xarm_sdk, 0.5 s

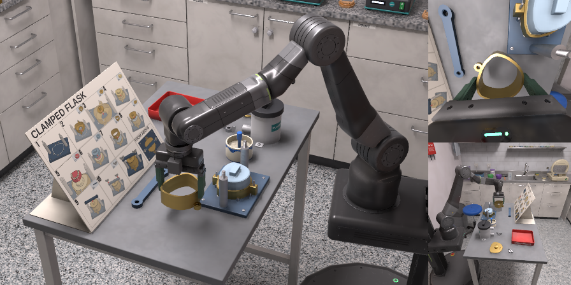R 545 308 82, 0 0 -100, -100 6 0, 97. Camera 140 1516 1063, 21 -81 -55, -97 -25 -1
arm.set_servo_cartesian([544.5, 307.6, 82.3, 179.9, 0.2, -93.5])
arm.set_gripper_position(747)

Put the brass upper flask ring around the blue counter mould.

arm.set_servo_cartesian([524.1, 209.0, 150.0, 179.9, 0.0, -81.5])
arm.set_gripper_position(665)
